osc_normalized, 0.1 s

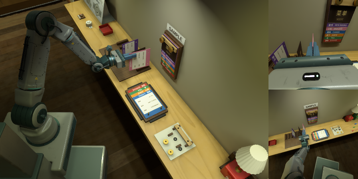R 480 -443 163, 40 -91 -7, -91 -41 11, 2. Base. Camera -407 -466 984, 61 2 -79, 1 -100 -1

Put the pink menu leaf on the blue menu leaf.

[-0.050, -0.019, -0.003, 0.013, 0.087, -0.060, 1.00, 0.000, 0.000, 0.000]
